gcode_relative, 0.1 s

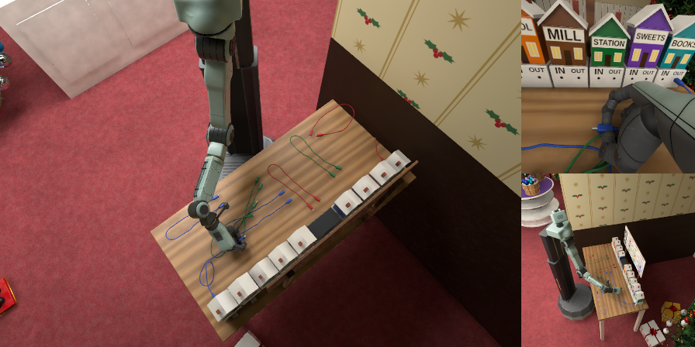R 631 36 8, -12 47 -87, 97 25 0, 0, tips 21 43 128, 34 68 130, 8 52 83, -13 49 74. Base. Camera 920 181 1485, -38 -3 -92, 1 100 -4

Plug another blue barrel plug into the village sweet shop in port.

G91 G1 X1.6 Y-0.4 Z9.7 A0.0 B0.2 C-1.0 S0.0
M100 (middle) 0.0 0.1 -1.4
M100 (ring) 0.0 0.5 -1.0
